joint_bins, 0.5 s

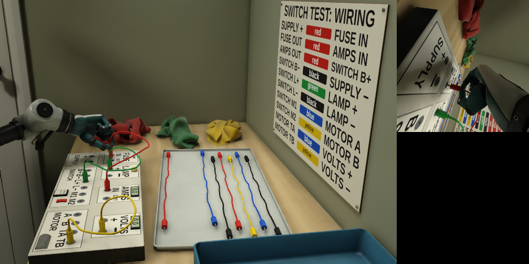R joints -12 19 113 -16 -41 -31, 450 -394 79, 44 -72 -53, 85 52 0, 0, tips 17 37 107, 19 53 109, 7 45 63, -11 43 56, -22 42 50. Torso joints 348. Base. Camera -159 -1396 503, 66 69 -31, 72 -69 0

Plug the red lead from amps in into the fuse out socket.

126 128 118 123 139 134 0 128 130 127 129 126 127 128 128 128 128 128 128 128 128 128 128 128 128 128
